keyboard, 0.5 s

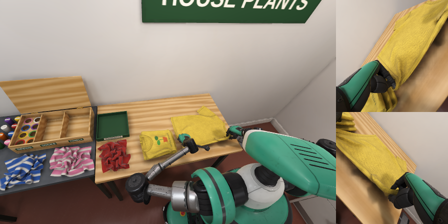R 521 898 555, -1 100 1, -49 -1 87, 0, tips 12 41 122, 17 54 124, 7 45 63, -10 43 56, -22 41 51. L 195 920 490, -14 99 2, -8 1 -100, 0, tips 11 -58 116, 21 -30 114, 6 -47 63, -10 -43 56, -22 -42 51. Base. Camera 971, 8 76 64, 99 -10 0

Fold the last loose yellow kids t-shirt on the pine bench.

R> a4 r5 w15 k3 e2 l1 L> a4 r10 w15 k2 q1
